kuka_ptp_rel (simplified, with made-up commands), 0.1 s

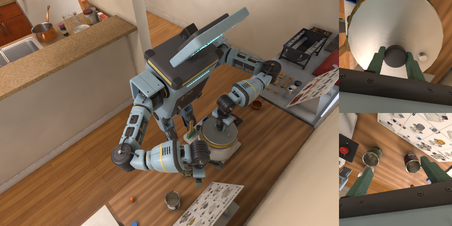R joints 97 61 -69 111 89 -103 5, 440 -320 310, 0 0 -100, 71 -71 0, 100. L joints 107 14 -97 118 87 -83 -163, 325 2 228, 0 0 -100, 100 7 0, 42. Torso joints 474. Base. Camera 651 -603 1209, -49 37 -79, 67 74 -7

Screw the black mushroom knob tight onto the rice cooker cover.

L: GRIP(32.0)
